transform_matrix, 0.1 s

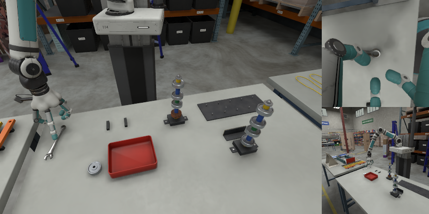R 530 -209 59, 0 0 -100, -70 72 0, 35, tips 0 -26 133, 111 -36 131, 15 21 132, -15 20 132, -112 -36 130. Base. Camera 999 274 575, -74 -6 -67, -7 100 -1
matrix: -0.718 -0.696 0.003 0.530 -0.696 0.718 -0.002 -0.209 -0.001 -0.003 -1.000 0.059; gripper: 0.035; thumb: 0.000 -0.026 0.133; index: 0.111 -0.036 0.131; middle: 0.015 0.021 0.132; ring: -0.015 0.020 0.132; little: -0.112 -0.036 0.130
base: 0.000 0.000 0.000

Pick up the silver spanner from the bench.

matrix: -0.718 -0.696 0.003 0.530 -0.696 0.718 -0.002 -0.209 -0.001 -0.003 -1.000 0.052; gripper: 0.036; thumb: 0.000 -0.026 0.132; index: 0.113 -0.036 0.129; ring: -0.015 0.021 0.132; little: -0.113 -0.037 0.129
